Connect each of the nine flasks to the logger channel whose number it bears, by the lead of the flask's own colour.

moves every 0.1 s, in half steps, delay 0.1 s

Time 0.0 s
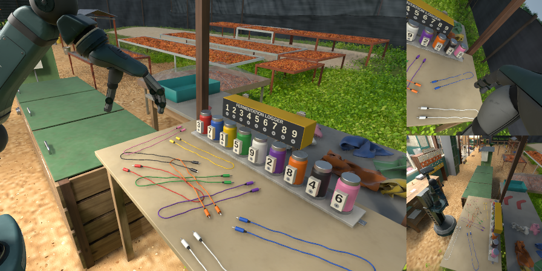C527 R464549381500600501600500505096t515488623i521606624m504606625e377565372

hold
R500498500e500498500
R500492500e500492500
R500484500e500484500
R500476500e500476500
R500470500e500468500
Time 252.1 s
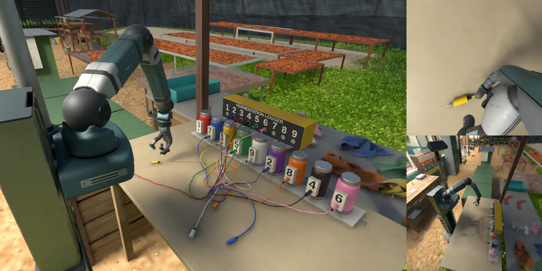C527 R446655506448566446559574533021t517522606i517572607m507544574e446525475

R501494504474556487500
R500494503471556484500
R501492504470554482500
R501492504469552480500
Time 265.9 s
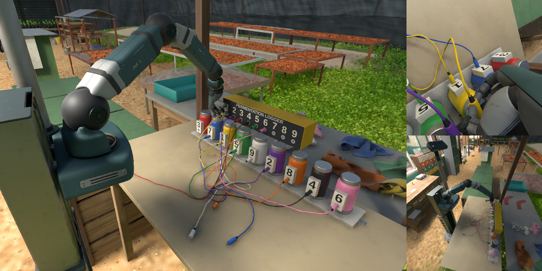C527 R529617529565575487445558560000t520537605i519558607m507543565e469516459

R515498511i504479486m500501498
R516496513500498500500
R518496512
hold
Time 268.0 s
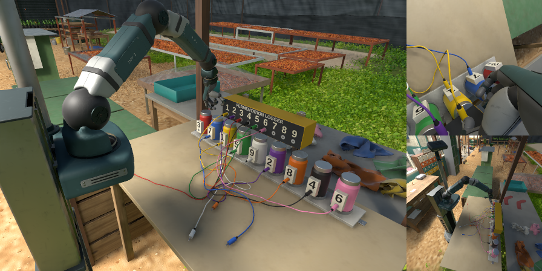C527 R521603527565575490442558557025t516519606i517575607m506544574e462503453

R493484490498500501500
hold
hold
hold
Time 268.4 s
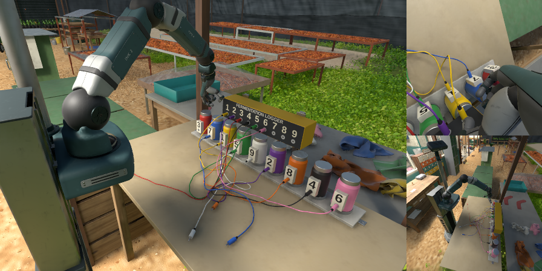C527 R519601525565575490442558556025t516519606i517575607m506544574e461502452

hold
hold
R500492500e500492500
R500478500e500476500
R500462500e500462500
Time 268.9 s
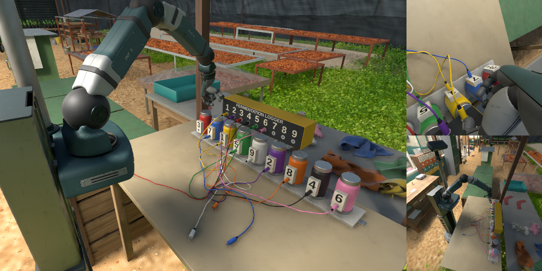C527 R519598525565575489442558556025t516519606i517575607m506544574e461499452

R500452497e499454498
R502446499e498452497
R500450500e499454498
R500456500e500456500
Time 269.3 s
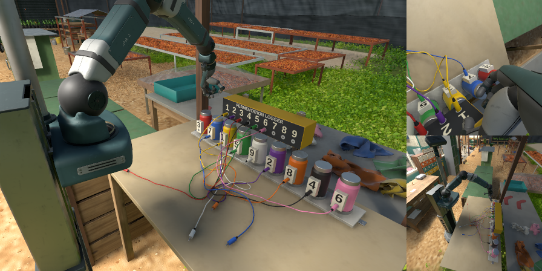C527 R519587525565575489442558556025t516519606i517575607m506544574e461489452

R500456500e500456500
R500456500e500456500
R500458500e500456500
R500464500e501460502
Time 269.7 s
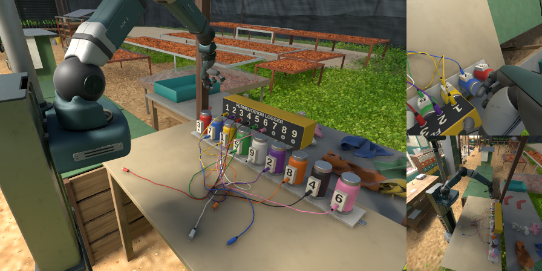C527 R519579525565575489442558556025t516519606i517575607m506544574e461482452

R500476500e502468503
hold
hold
hold
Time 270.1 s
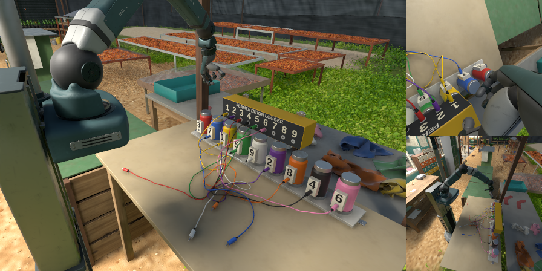C527 R519575525565575489442558556025t516519606i517575607m506544574e461475452

hold
hold
R485512493504508502500
R467526489510518503500t500505499i500495499m500500499
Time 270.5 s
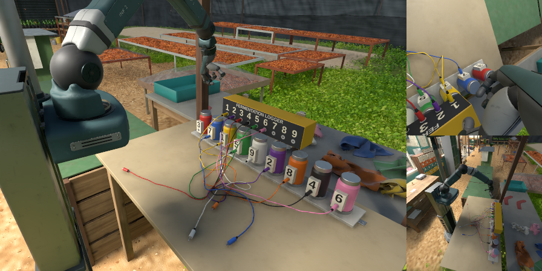C527 R519575525565575489442558557025t516519606i517575607m506544574e461475452

R447542484513528505500t501503500i500497500m500500501
R432554477517538510500t501507498i501493498m500500499
R420566473521544512500t500500501i500501501m500500501
R413572474525546514500t500504499i501495499m500500499
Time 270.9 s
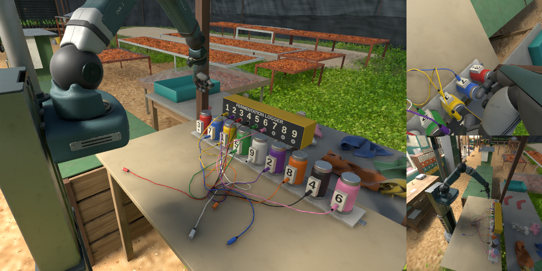C527 R504588520555581482458546579017t517525605i517569606m507544574e456472451

R410574473524546517500t500497501i499503501m500500501
R406576471524546520500
R406576471525546521500
R409574472526544523500i500501501
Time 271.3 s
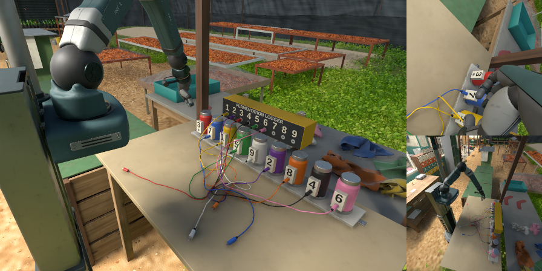C527 R484605513537591482485525596021t517522606i517572607m506544574e453473454

R407574473526542523500
R407574473526540526500
R407576473525540529500
R407576473525538531500
